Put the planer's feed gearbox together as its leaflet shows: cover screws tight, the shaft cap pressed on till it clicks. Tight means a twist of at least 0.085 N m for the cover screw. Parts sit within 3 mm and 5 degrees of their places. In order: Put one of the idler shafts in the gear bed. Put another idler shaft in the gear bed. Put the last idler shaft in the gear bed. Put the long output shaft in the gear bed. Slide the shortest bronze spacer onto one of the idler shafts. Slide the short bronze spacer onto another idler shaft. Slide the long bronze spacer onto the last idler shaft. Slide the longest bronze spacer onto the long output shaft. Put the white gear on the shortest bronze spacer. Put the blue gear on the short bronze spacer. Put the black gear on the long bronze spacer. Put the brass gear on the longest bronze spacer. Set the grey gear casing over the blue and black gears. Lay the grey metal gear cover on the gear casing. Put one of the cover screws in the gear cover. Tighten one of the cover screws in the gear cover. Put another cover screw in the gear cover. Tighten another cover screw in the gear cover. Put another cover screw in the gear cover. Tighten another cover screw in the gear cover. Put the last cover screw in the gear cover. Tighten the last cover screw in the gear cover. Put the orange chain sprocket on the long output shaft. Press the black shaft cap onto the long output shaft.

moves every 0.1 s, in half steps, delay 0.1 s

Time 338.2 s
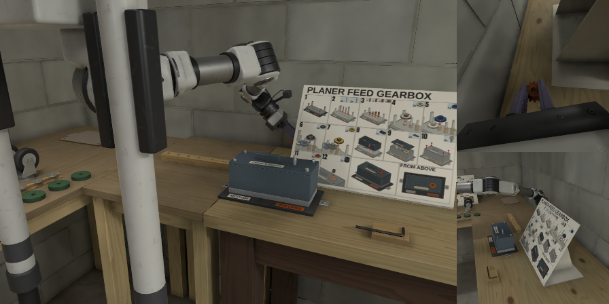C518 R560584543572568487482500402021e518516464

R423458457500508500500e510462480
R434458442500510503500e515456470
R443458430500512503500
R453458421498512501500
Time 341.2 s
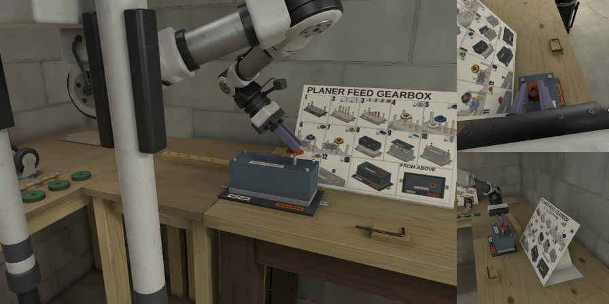C518 R545567460569568475466501406021e532490397

R499512498e501500504
R500506500
hold
hold
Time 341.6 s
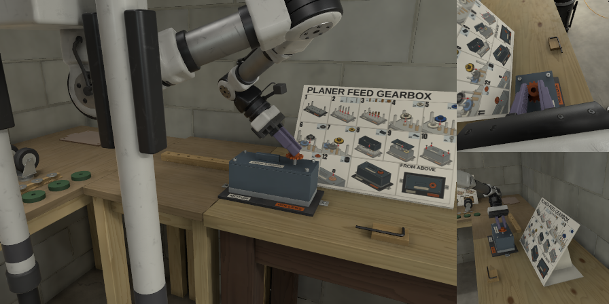C518 R545570460568568474465500406021e532490398

R500506500
R500514500
R501520502
R501520502
R500516500
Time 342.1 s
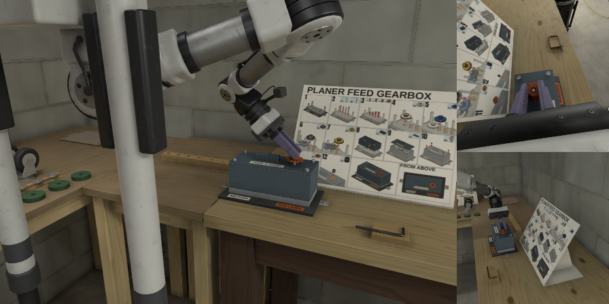C518 R545572460568568474465500406021e533492399

R500510500
R500504500
hold
hold
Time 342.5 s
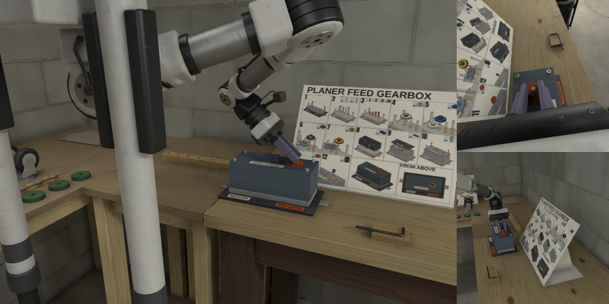C518 R545574460569568474465500406021e533494399

R500500500500500500500
hold
hold
hold
R500500500500500500515
R500500500500500500508
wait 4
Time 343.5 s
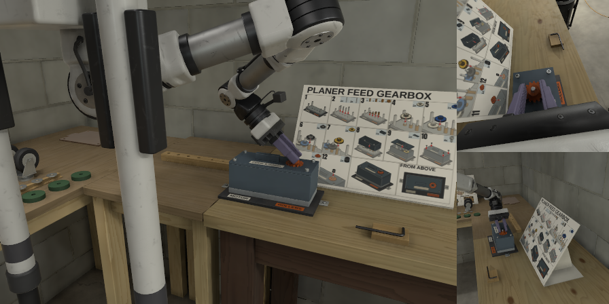C518 R545574460569568474465500406029e533494399

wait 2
R500488500
R500474503501500502507
R495460511501498502500
R489454525500498503500
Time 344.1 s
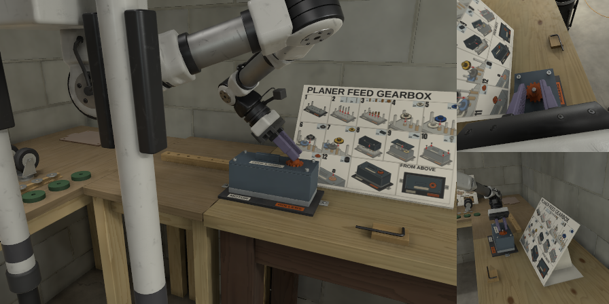C518 R545572460569568475465500406029e533492398

R480462554501496504500
R473474579502496506500
R468484592503494508500e501504578
R467486598503494508500
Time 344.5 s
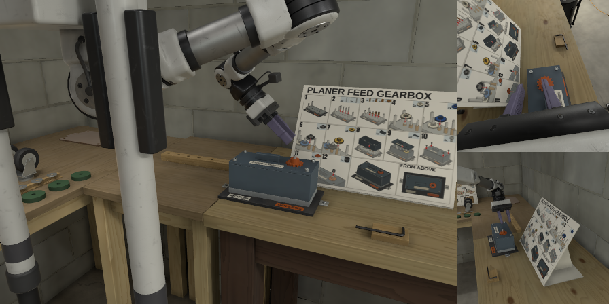C518 R541564470567571477467500406036e532490405

R471490600504494509500
R477496602504494509500
R486506604504494512500
R491512605504494512500e491524573
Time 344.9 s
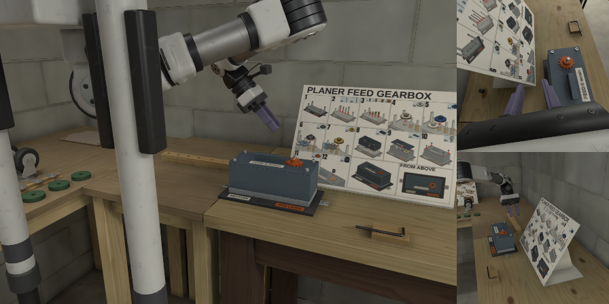C518 R534561492563576481471500404036e532493423

R502520602505494514500e488526570
R508526600505492514500e488532563
R515532597505492514500e489542560
R523538594505494514500e486542557
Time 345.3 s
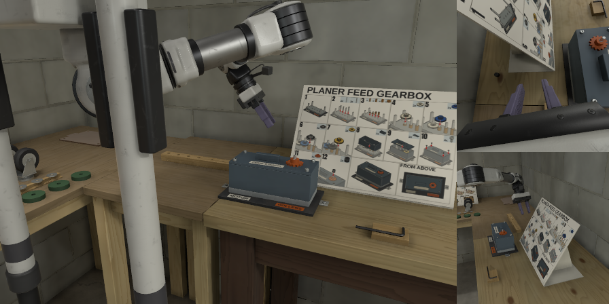C518 R534565514555582486475500403036e530499438

R531542591505494514500e484544556
R536546585505494514500e481546553
R548550577505496514500e481550548
R559552566505496511500e480546544
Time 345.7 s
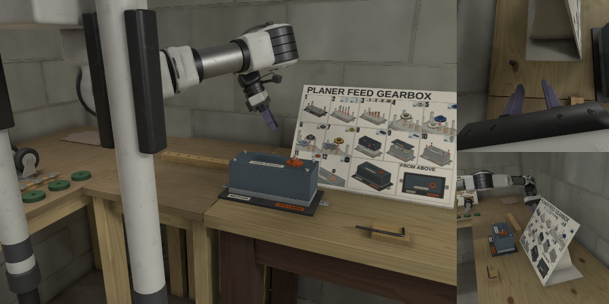C518 R540574534546588490479499402036e526509451

R573554546504496509500
R583554527503496505500
R586550507
R583544495503498500500
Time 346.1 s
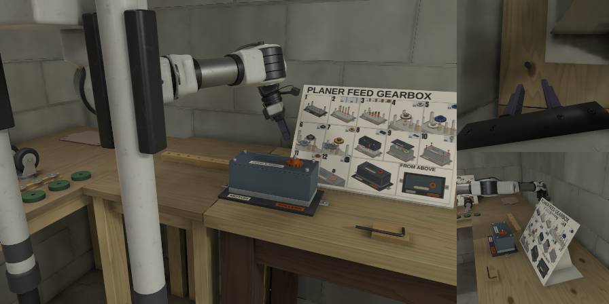C518 R554586544538592492481500402036e521519460

R562532490
R540518491
R521508495
hold
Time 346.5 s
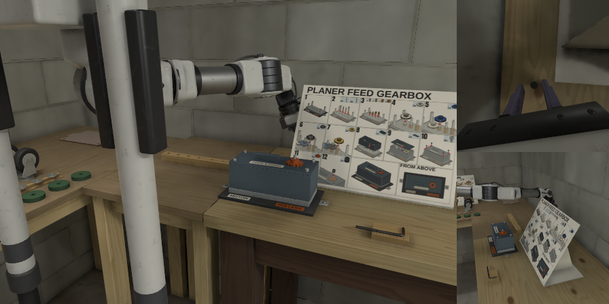C518 R567593543538592493482500402036e521525461

hold
hold
hold
R500506500
R500514500499500498500
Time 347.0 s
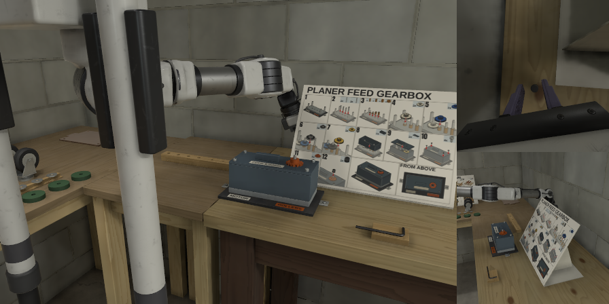C518 R568593543538592494482501402036e521525461

R498526501
R497532502
R497528500
R500518500e497502502
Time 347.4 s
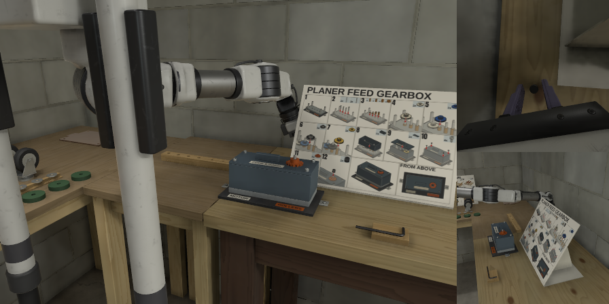C518 R567599543539592493482500402036e520528462

R502508499
hold
R500500500
R500500500500500500464
hold
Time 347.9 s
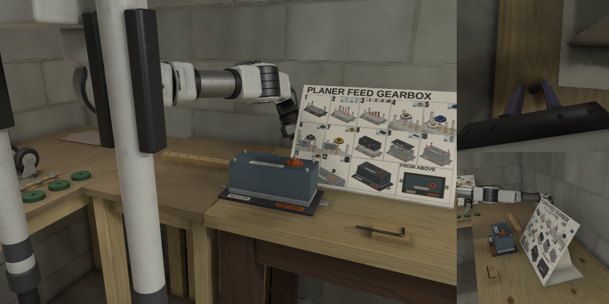C518 R567601543539592493482500402036e520528462

hold
hold
hold
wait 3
R500486500
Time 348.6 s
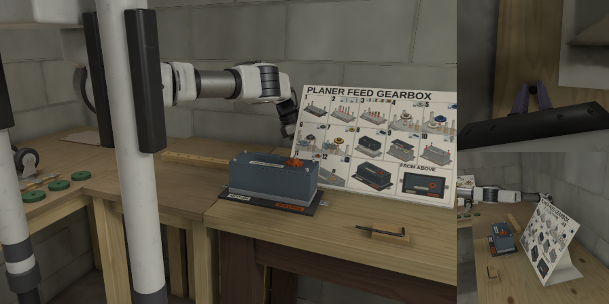C518 R567601543539592493482500402017e520528462

R497472502
R482460503
R464456504
R440452509
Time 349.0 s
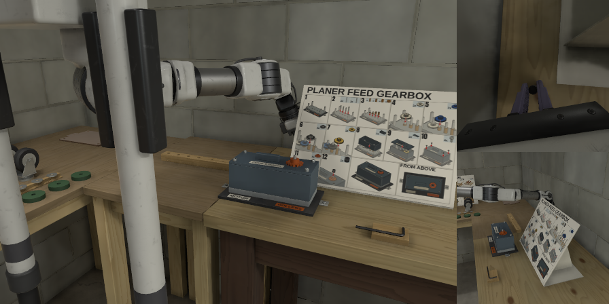C518 R566596543539592493482500402017e521526461

R420452505500502503500e504462495
R414452493
R418450478498504501500
R426448459498506501500
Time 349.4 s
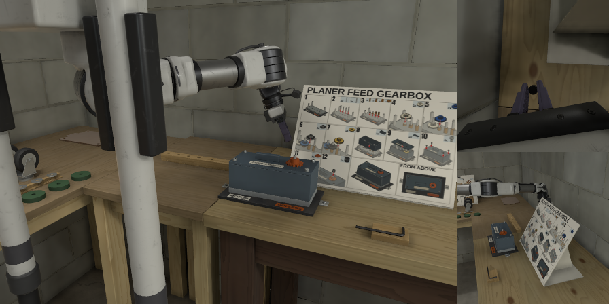C518 R550585544539592493482501402017e522518458

R435452441498508501500
R446454425498510501500e526458444
R457458415500512503500
R465462410500512503500
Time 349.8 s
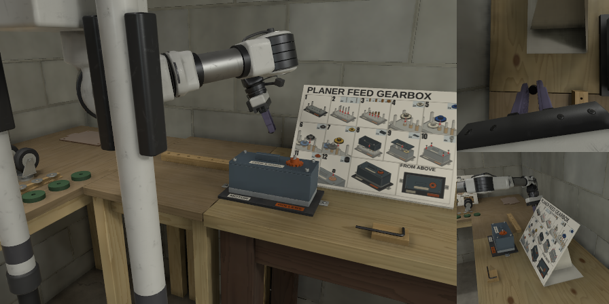C518 R536574532539592491477501403017e527509449

R471466408498510501500
R479468405497510502500e520470424
R483472401497508502500e516468420
R491478398498508501500e514476413
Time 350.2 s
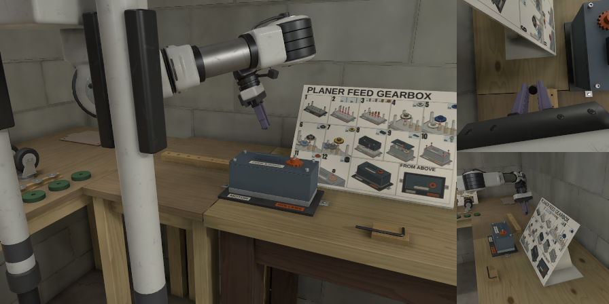C518 R530566513538592489470501405017e532503433

R498484398498506501500e512484407
R505490398498504501500e508484401
R513496397
R518500398498502501500
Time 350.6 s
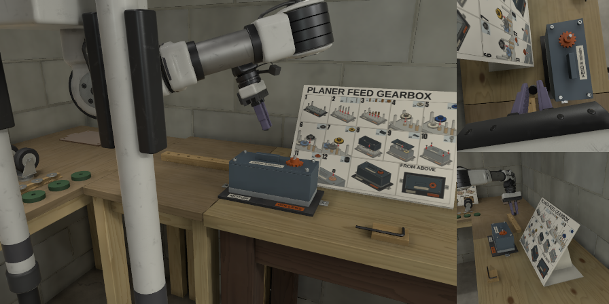C518 R529562491537592487466501406017e535499413

R524506399
R531514409
R531518423e484502413
R527518449
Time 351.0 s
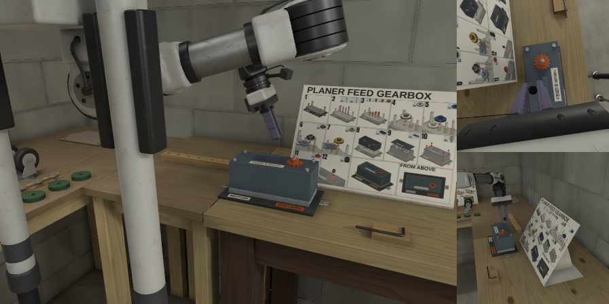C518 R534564470537592487466500406017e534499390

R519514472
R512510489
hold
hold
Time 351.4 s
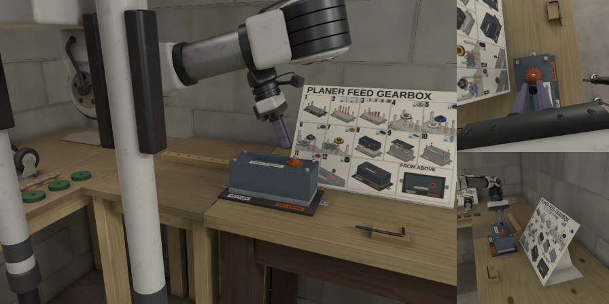C518 R539567462537592486465500406017e532500382

R500500500
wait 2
R508502497501500502500
R514502492
R523504488
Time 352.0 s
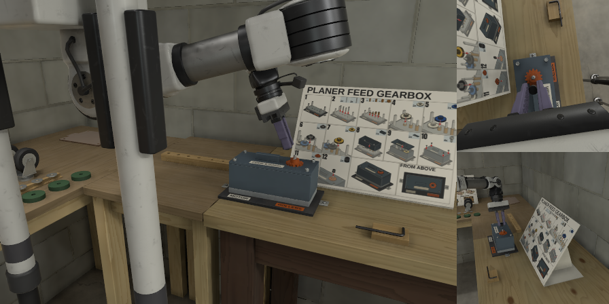C518 R540567462536592486465500406017e531500381

R528506487
R520512490
R509516496
R502516499
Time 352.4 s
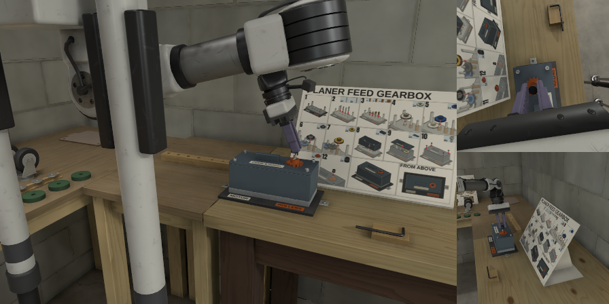C518 R544569459536592486465500406017e531502378

R500512500
hold
R500502500
hold
